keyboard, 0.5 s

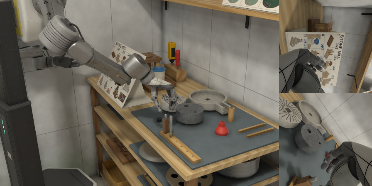R 92 579 1255, 15 96 -24, 91 -4 42, 37, tips 14 24 134, 26 78 136, 7 77 135, -11 43 71. L -391 484 1817, 70 -49 -52, -71 -53 -46, 104, tips 9 10 133, 25 -112 135, 6 -113 135, -11 -113 131. Base. Camera 1520, -1 37 93, 100 3 0

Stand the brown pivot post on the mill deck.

R> f46 w1 q2 x4 thumb 1 4 0 index 0 -4 0 middle 0 -3 0
